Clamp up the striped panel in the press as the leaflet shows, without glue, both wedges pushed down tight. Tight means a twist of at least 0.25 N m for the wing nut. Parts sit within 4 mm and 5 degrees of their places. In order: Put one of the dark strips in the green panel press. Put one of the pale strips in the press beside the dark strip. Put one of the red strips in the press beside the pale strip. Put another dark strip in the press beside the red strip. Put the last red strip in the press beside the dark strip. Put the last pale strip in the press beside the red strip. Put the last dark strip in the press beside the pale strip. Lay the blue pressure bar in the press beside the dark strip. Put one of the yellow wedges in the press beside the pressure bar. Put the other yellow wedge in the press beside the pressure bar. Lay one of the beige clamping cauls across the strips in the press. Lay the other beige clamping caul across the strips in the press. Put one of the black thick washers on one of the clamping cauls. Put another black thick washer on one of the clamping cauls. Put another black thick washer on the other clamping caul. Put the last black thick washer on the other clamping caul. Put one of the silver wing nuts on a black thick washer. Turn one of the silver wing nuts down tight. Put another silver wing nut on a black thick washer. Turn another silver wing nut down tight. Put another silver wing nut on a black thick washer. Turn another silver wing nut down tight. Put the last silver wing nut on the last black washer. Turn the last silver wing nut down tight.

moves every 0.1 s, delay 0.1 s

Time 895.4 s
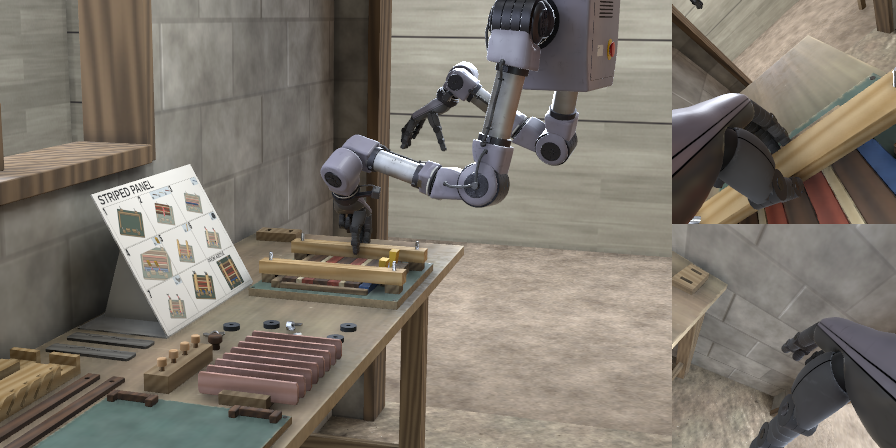C512 R565589965500600500412500547096t515488623i526605624m505606625r484606622l460602603e648582921 L517633838499600500469500405034t515478624i523429626m505429626r488457556l472460551e581587788

L500500500t500502500i500497500m500497500
Lt500504500i500495500m500495500r500501503l500501502
Li500497500m500497499r500502506l501502505
Lt500501500r500503507l501502506
L500498500r500501506l500501505
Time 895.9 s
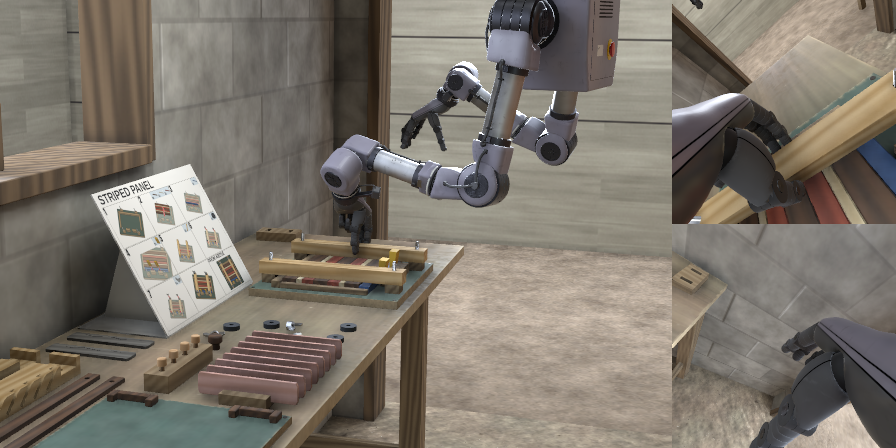C512 R565589965500600500412500547096t515488623i526605624m505606625r484606622l460602603e648582921 L517633838499600500469500405042t515482624i523425626m505425626r488459560l473462554e581587788

L498488496500498500500r500500504l500500504
L496478489500494500500r500500503
L489483472500486500500
L484493457500477500500
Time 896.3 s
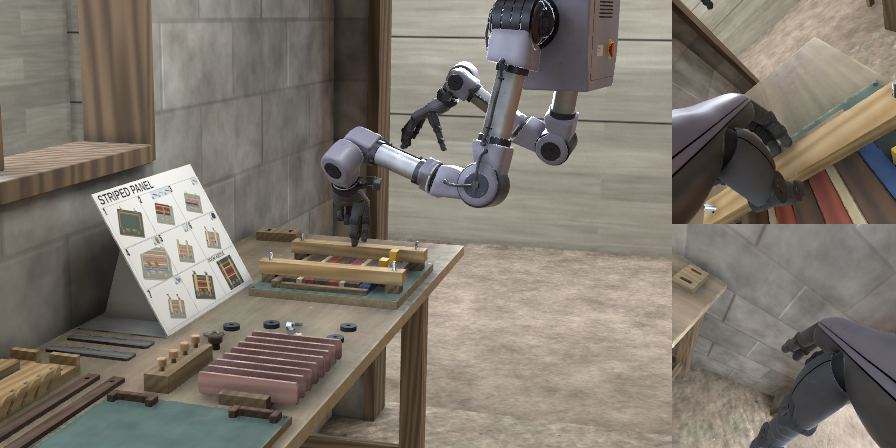C512 R565589965500600500412500547096t515488623i526605624m505606625r484606622l460602603e648582921 L515626835499600500476500403041t515481624i523425626m505425625r489460565l473462559e581587784

L481497448500473500500
L480497445500472500500
L480498446500472500500
L479498446501472500500
